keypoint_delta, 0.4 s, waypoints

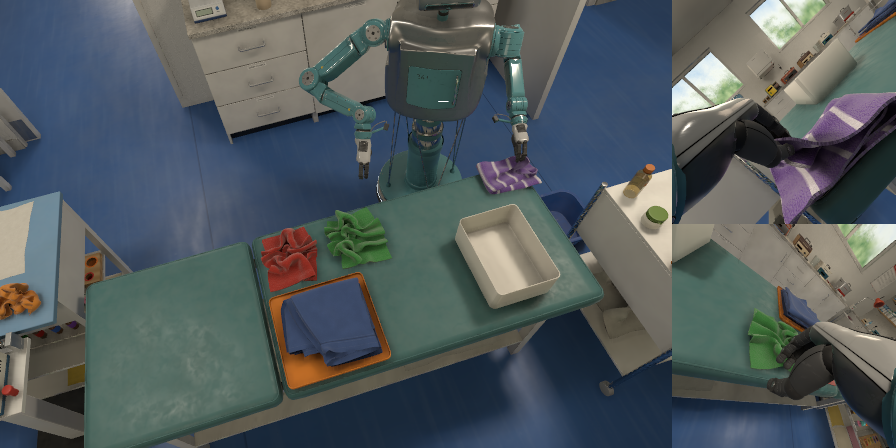R 19 1407 1148, -1 99 -10, -16 -10 -98, 27, tips 15 26 124, 21 68 125, 4 68 125. L 649 1489 1252, 2 85 -52, -3 52 85, 0, tips 14 -43 122, 20 -56 126, 4 -54 124. Base. Camera 2253, -6 84 54, 100 7 0

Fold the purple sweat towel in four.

Rt500500500i500500500 L499491520495501500494501500t505475487i500523489m501508496 B500500500
